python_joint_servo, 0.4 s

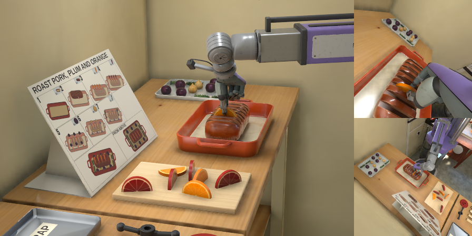R joints -34 89 88 -32 -102 109, 552 224 93, -2 4 -100, 20 -98 -4, 0, tips 15 39 121, 16 57 121, 6 33 73, -8 29 66, -17 31 59. Torso joints 672. Base. Camera -222 1684 648, 51 -79 -33, -84 -54 -2
arm.servo_j([-0.599, 1.548, 0.088, -0.556, -1.784, 1.911])
arm.gripper.move(0.000)
arm.move_thumb(0.015, 0.039, 0.121)
arm.move_index(0.016, 0.057, 0.121)
arm.move_middle(0.006, 0.033, 0.073)
arm.move_ring(-0.008, 0.029, 0.066)
arm.move_little(-0.017, 0.031, 0.059)
torso.move(0.672)
base.move(0.000, 0.000, 0.000)

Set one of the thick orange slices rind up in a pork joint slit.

arm.servo_j([-0.601, 1.545, 0.089, -0.555, -1.783, 1.914])
arm.move_thumb(0.015, 0.038, 0.121)
arm.move_index(0.016, 0.058, 0.121)
arm.move_ring(-0.007, 0.029, 0.065)
arm.move_little(-0.018, 0.031, 0.059)
